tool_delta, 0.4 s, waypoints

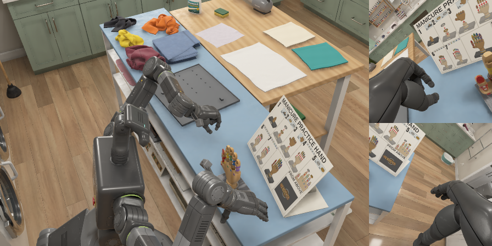R 121 974 633, 0 100 0, 97 0 24, 96, tips 15 -12 123, 21 106 124, 4 106 125, -13 107 122, -28 104 102. L 61 1063 1102, 13 99 6, -87 15 -48, 4, tips 15 -33 125, 15 -61 126, 7 -42 72, -10 -41 63, -22 -39 59. Base. Camera 1296, -4 68 73, 100 5 0

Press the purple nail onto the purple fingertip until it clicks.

R499500501t500500500 L355482529499499499501t500500500i500499499m499499502r500500503l500500501 B500500500
